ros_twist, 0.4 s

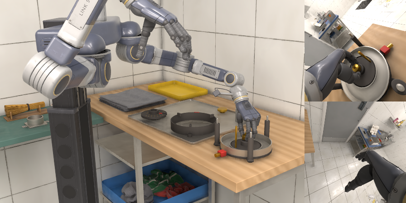R 367 -428 490, 0 0 -100, 100 0 0, 96, tips 15 -12 123, 21 106 124, 4 106 125, -13 107 122, -28 104 102. L 561 160 59, 0 0 -100, -58 82 0, 27, tips 14 -26 123, 23 -67 124, 6 -68 124, -10 -43 56, -22 -42 51. Base. Camera 578 -1342 647, -25 93 -28, 97 25 -4

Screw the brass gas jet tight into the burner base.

right_twist: {linear: {x: 0.001, y: -0.001, z: -0.001}, angular: {x: 0.00, y: 0.00, z: 0.00}}
right_gripper: {position: 0.096}
right_thumb: {thumb_x: 0.000, thumb_y: 0.000, thumb_z: 0.000}
right_index: {index_x: 0.000, index_y: 0.000, index_z: 0.000}
right_middle: {middle_x: 0.000, middle_y: 0.000, middle_z: 0.000}
right_ring: {ring_x: 0.000, ring_y: 0.000, ring_z: 0.000}
right_little: {little_x: 0.000, little_y: 0.000, little_z: 0.000}
left_twist: {linear: {x: -0.004, y: -0.005, z: -0.001}, angular: {x: 0.00, y: 0.00, z: 1.40}}
left_gripper: {position: 0.029}
left_thumb: {thumb_x: 0.002, thumb_y: 0.002, thumb_z: 0.003}
left_index: {index_x: 0.000, index_y: -0.005, index_z: 0.001}
left_middle: {middle_x: 0.000, middle_y: 0.000, middle_z: 0.002}
left_ring: {ring_x: 0.002, ring_y: 0.007, ring_z: 0.012}
left_little: {little_x: 0.001, little_y: 0.004, little_z: 0.010}
cmd_vel: {linear: {x: 0.000, y: 0.000}, angular: {z: 0.000}}
